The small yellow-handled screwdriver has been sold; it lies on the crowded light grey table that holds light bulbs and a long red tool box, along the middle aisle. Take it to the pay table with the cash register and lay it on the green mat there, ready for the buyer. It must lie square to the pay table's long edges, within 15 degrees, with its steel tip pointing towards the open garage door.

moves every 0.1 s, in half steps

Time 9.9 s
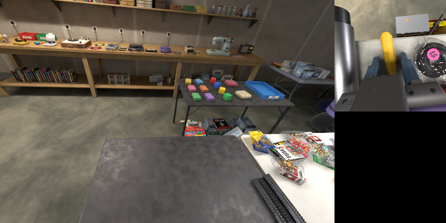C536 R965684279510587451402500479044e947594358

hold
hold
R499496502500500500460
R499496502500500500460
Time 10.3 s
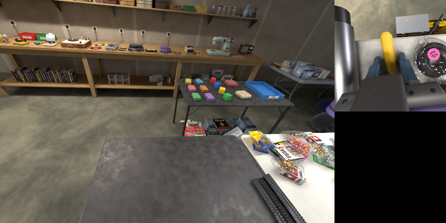C536 R965684279510587451402500479035e947594358

R499496502500500500461
R496498503
hold
hold
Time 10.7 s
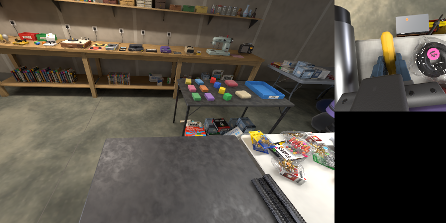C536 R965684279510587451402500479025e947593358

R498490504
R497474505
R498450508
R498422512
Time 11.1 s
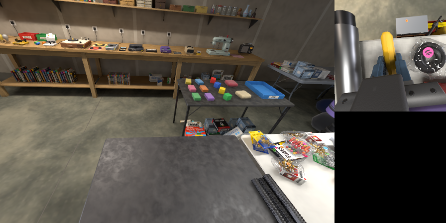C536 R965677281510586451402500479025e947586357

R495406522
R491396529504500502500
R486400543508500502500
R480402559511502501500
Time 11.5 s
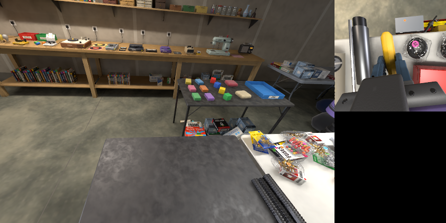C536 R963656289510588453402500479025e947561359

R472404574514502503500
R470410582517502502500
R468416587519504503500
R465420592520504504500
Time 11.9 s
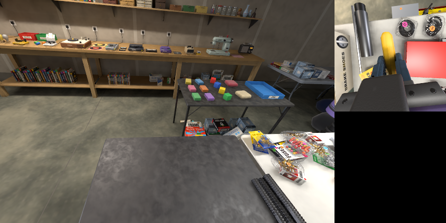C536 R956637307507592462402500482025e943535368

R465420592521502502500
R465418592521502502500
R464420594520504504500
R464418594520504504500
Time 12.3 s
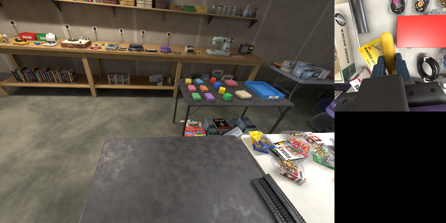C536 R949621328505597475401501484025e938515379

R466420593520502504500
R466418593519502503500
R465420597521502502500
R464418594521504502500
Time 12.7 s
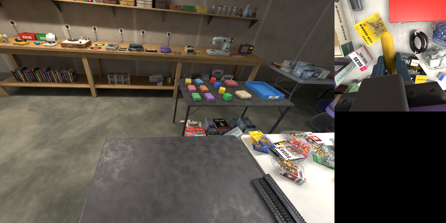C536 R942604348503599489401501486025e932498393

R463418591519504503500
R466418595520502504500
R466418595520502504500
R464420594520504504500
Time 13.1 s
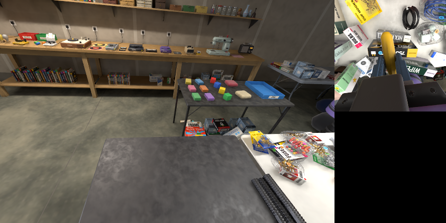C536 R935587369500600501401500488025e926484408

R464418594521504502500
R466416595521502502500
R465418592519502503500
R468426582516502504500
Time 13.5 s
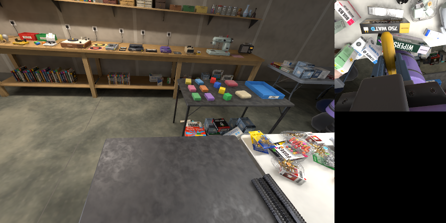C536 R928570389499599514400500490025e921473425

R473436572516502504500e476472546
R480450555514502503500e479480532
R485464537509502500500e491486522
R491480520e497492510
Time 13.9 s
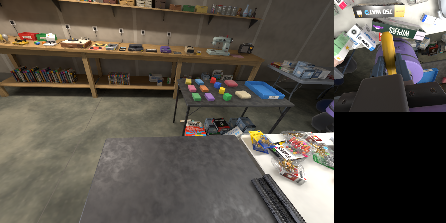C536 R924561399498598521400500492025e917468434

hold
R497496501502500501500
hold
B500501499
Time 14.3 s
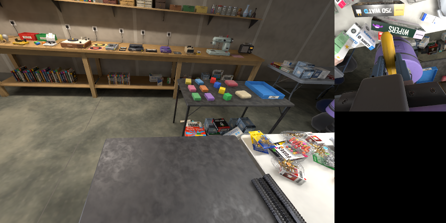C536 R924561399498597522400500492025e917467434

B495508494
B486519486
B477531478
B471541472
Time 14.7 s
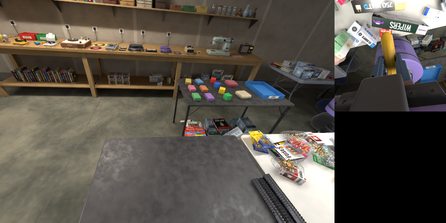C536 R927561407500597522400500497025e922467440

B468546469
B467547468
B469544469
B473537473
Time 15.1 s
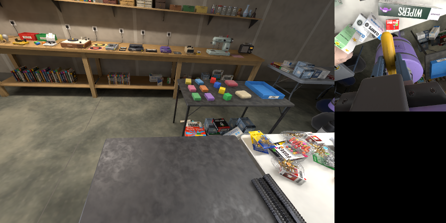C536 R942560421501598522400499506025e938467455

B479527480
B487516488
B495505495
B494498495
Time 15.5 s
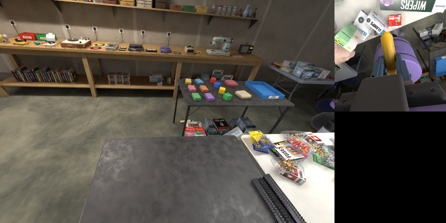C536 R945561425501597522400499509025e942467461

B486496489
B477495481
B468494474
B460493468
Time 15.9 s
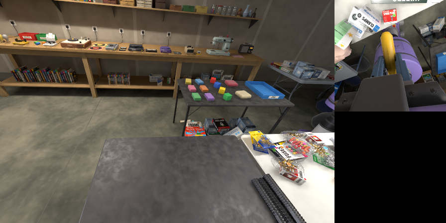C536 R937561438503597522401500516025e938467472

B453492463
B446490457
B441489453
B437488450
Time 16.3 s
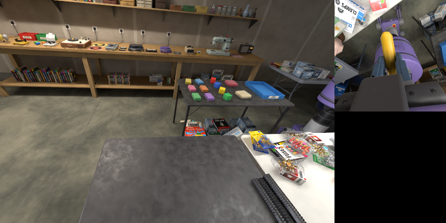C536 R926561465506597522404500529025e933467497

B434488448
B433488446
B431488445
B433489447
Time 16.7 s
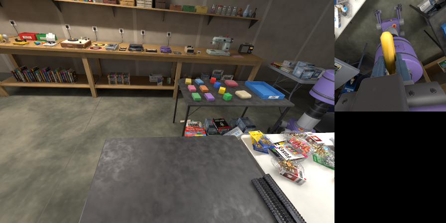C536 R917561501510597520410500544025e929467530

B435489448
B438489450
B441489453
B448490458
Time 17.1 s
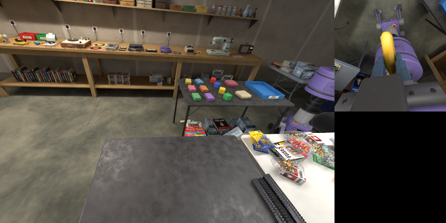C536 R915561533513598518418500557025e931467560

B453491462
B461492469
B467494474
B476495481
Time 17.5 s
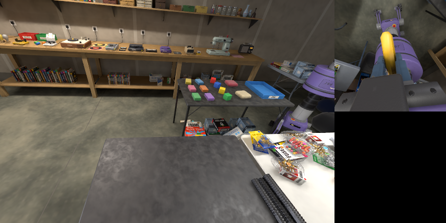C536 R915561553514598517423500564025e935467581

B484497487
hold
B498497498
B498492496
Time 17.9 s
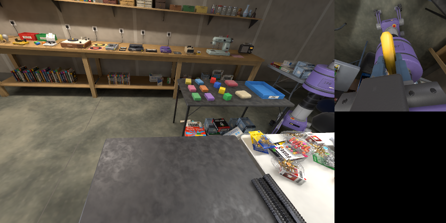C536 R916561556514597517425499566025e936467586

B496486492
B494480488
B492475484
B490469481
